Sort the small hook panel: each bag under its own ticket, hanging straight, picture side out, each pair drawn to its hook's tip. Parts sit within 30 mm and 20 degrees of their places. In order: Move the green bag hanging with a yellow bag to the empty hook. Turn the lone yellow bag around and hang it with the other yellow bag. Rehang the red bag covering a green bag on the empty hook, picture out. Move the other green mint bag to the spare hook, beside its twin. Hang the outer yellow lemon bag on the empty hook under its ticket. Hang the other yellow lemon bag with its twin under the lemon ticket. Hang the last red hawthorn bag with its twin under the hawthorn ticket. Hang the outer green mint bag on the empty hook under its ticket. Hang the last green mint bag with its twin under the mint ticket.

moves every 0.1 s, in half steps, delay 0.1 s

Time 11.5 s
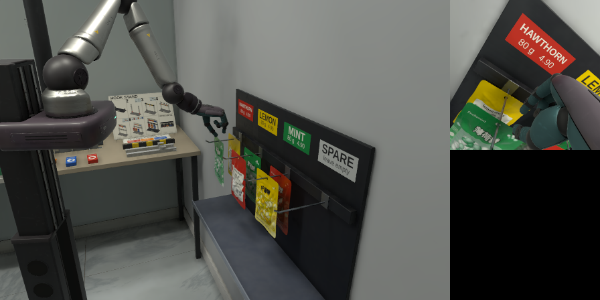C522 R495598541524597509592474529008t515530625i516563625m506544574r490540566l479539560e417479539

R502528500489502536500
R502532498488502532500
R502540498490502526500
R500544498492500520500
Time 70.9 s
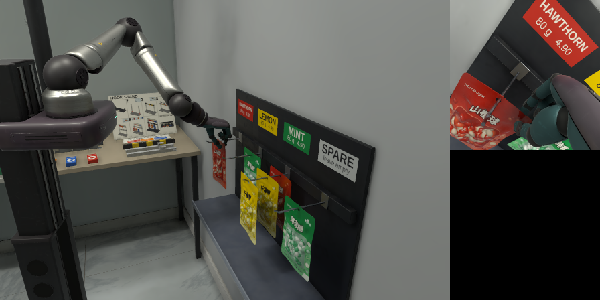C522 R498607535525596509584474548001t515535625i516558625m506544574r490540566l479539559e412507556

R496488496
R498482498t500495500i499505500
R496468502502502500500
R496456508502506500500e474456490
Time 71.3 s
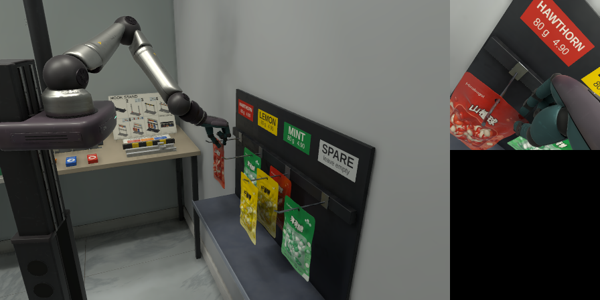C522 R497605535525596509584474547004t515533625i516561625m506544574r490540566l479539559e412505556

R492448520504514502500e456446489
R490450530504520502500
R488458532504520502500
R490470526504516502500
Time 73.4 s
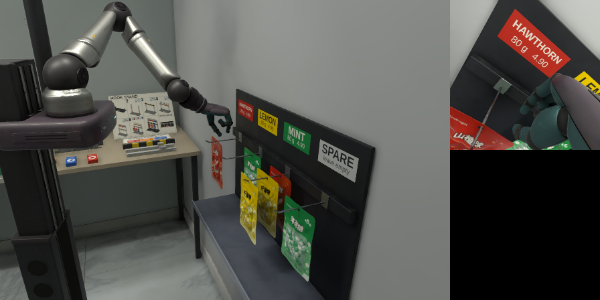C522 R501595534527596510589472535008t515530625i515563625m506544574r490540566l479539559e409496553

R575500405504498492500
R578500399504498490500
R578500399504498490500e611538464
R574498403502498490500e601542462
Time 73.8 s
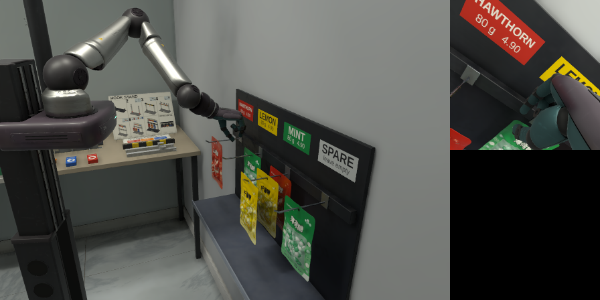C522 R514595519531594512587467535008t515530625i515563625m506544574r490540566l479539559e427501548

R565498415502498492500e587538463
R553498427502498494500e573530463
R539500445502498496500e554522471
R527498462
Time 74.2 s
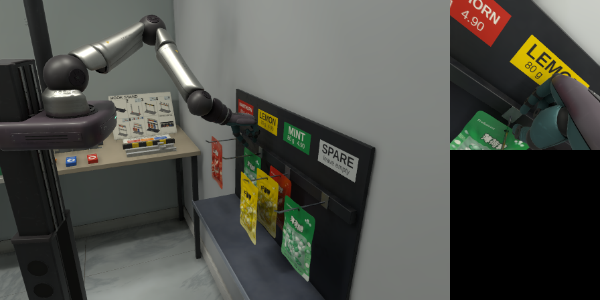C522 R524595507534593514586463536008t515530625i515563625m506544574r490540566l479539559e439507543

R514498478
R506498488500500498500
hold
hold
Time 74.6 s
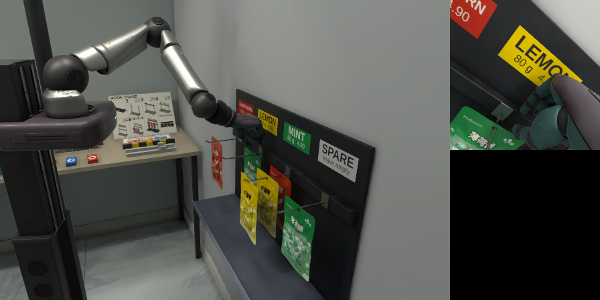C522 R526595505535593514585462536008t515530625i515563625m506544574r490540566l479539559e442508541

hold
R498508498500502502500
R498518498498502506500
R498536498496504512500
R498548498496506516500
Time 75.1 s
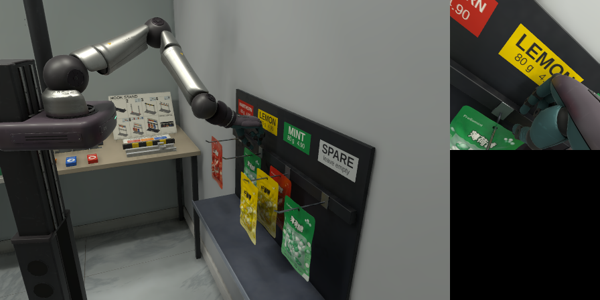C522 R526597505534593513586464536008t515530625i515563625m506544574r490540566l479539559e442509541

R500558498494504518500e512524500
R500558496494504516500e514530500
R500550498496502512500e512532502
R498536498498500508500e510522500
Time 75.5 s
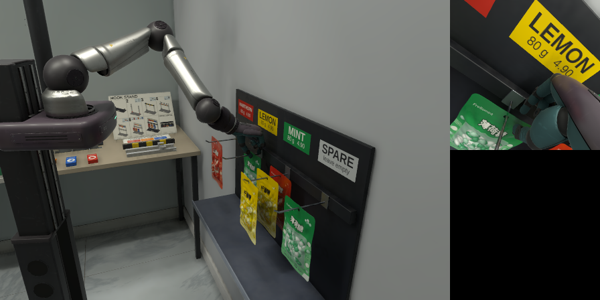C522 R526606505525596510590473535008t515530625i515563625m506544574r490540566l479539559e444512541

R498522498498500506500
hold
hold
Rt500506500i500496501
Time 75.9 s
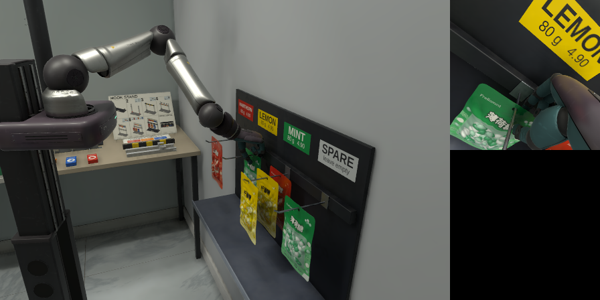C522 R526610505522597509591477535008t515530625i515563625m506544574r490540566l479539559e445514541

hold
Rt500506500i501494500
Rt500506499i501492499
Rt500505500i501493500
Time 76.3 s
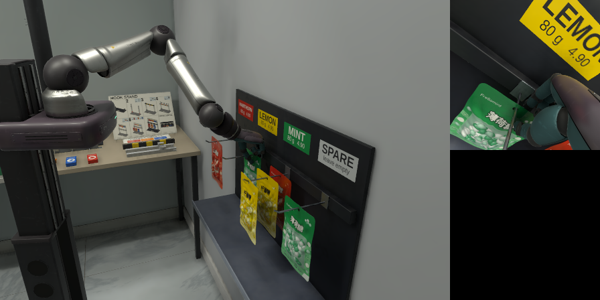C522 R526610505522597508591477535000t515536625i516558626m506544574r490540566l479539559e445514541

Rt500505500i501494500
Rt500500499i500498499
Rt500502498i500496498m500500498r500500499l500500499
Rt500506498i501494498m500500497r500500498l500500498
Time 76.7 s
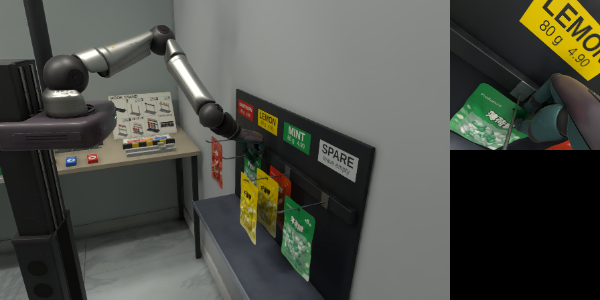C522 R526610505522597509591477535000t515537625i516552626m506544574r490540566l479539559e445514541

Rr500500497
Rm500500498l501500498
Rt500509498r500501498
Rm500500499
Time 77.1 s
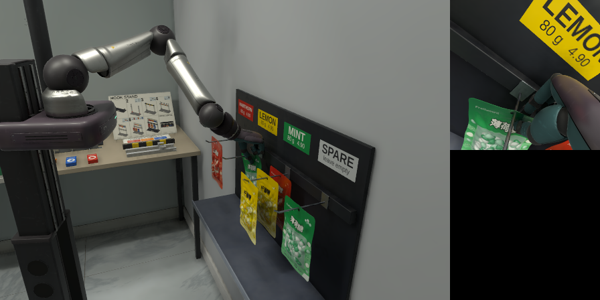C522 R526610505522597508591477535000t515536625i517551626m506544571r490540563l479539557e445514541

hold
hold
hold
hold
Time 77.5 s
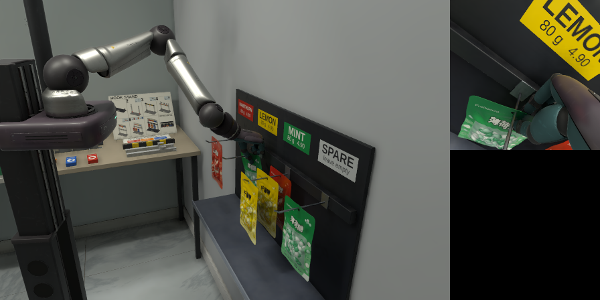C522 R526610505522597508591477535000t516536625i517552626m506544570r490541562l479539557e445514541

Rt499509498
Ri501495499
hold
Rt499509498i501494498
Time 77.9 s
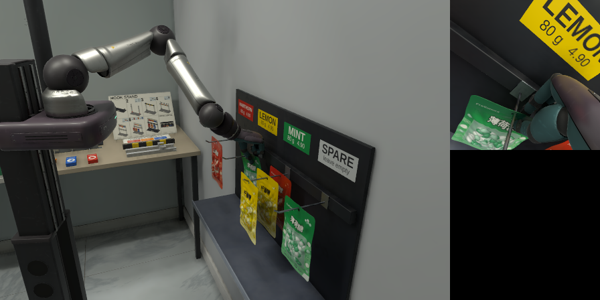C522 R526610505522597508591477535000t516537626i517553626m506544570r490541562l479539557e445514541

R496498496500500502500
R492496494498500506500
R486494492494500512500
R480492490492500518500
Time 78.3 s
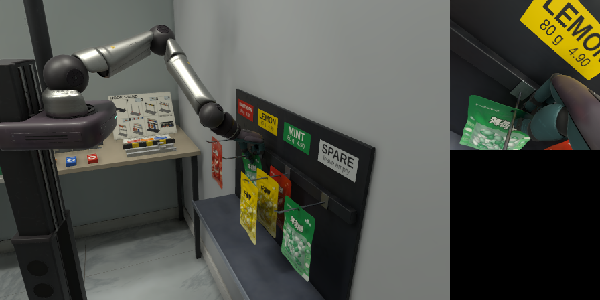C522 R526610505520598508591479535000t516539625i516554626m506544570r490541562l479539557e445513540

R476492488490500524500
R472492488490500528500
R464492483490500526500
R448494477492500518500e488474498
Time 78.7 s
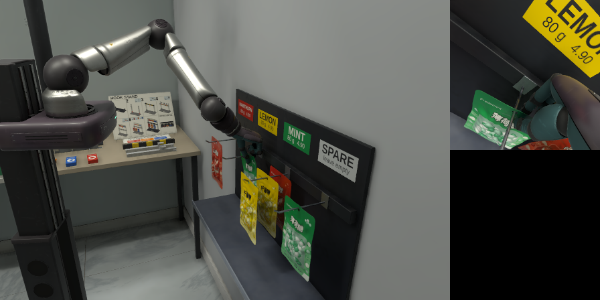C522 R521609503507600503593492536000t516539625i516555627m506544570r490541562l479539557e444507539

R434496471e484484506
R424496469498500504500e482490510
R424496469e484490508
R426496471e486490506
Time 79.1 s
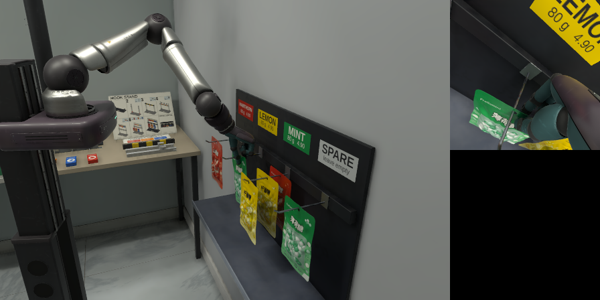C522 R513609499501600500593499536000t515539625i516555626m506544570r490541562l479539557e442505539

R434492473e486490506
R442484475
R450478477
R454474477
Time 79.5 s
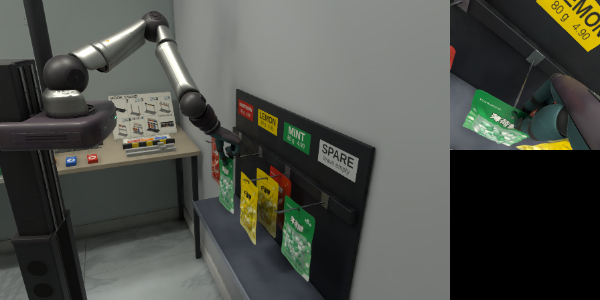C522 R502608495501600500593499536000t515539625i516555626m506544570r490541562l479539557e440503540

R457476463
R461478445e516488482
R477482418e543502463
R498486396e567514445
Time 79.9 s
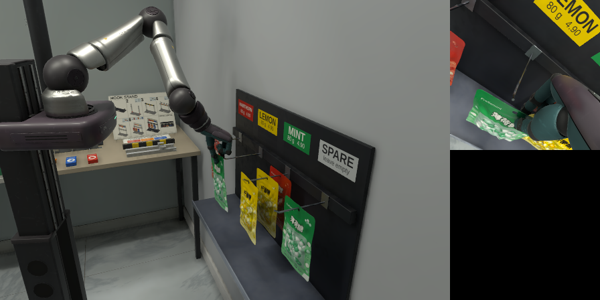C522 R495604490501600500593499536000t516539626i516554626m506544570r490541562l479539557e440500539

R520492378e587522425
R538494367e593526413
R544496363e592534401
R548498363e584534397
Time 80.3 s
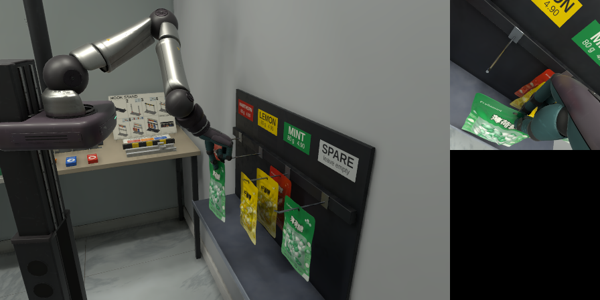C522 R498603470501600500593499536000t515539626i516555626m506544570r490541562l479539557e455504525

R548498363e576534393
R548498363e568534389
R548498363e560536387
R548498363e552536385
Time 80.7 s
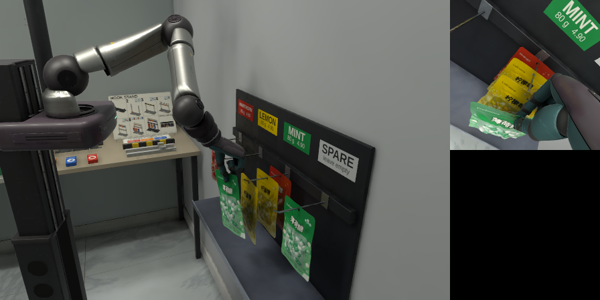C522 R505603452501600500593499536000t516538626i516554626m506544570r490541562l479539557e465508512

R550498363e544536383
R550498363e536534383
R548496367e528534386
R546496373e520534390
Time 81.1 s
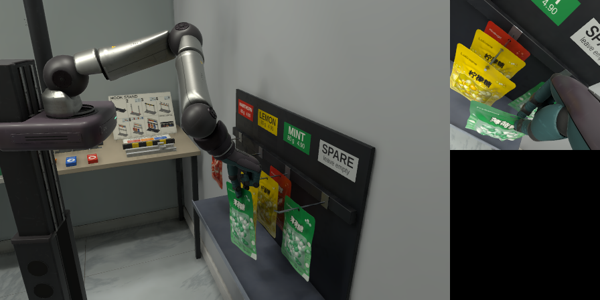C522 R515603427500600501593499536000t514537626i517553626m506544570r490541562l479539557e474515488

R540494387
R537494403
R527494426
R519494448
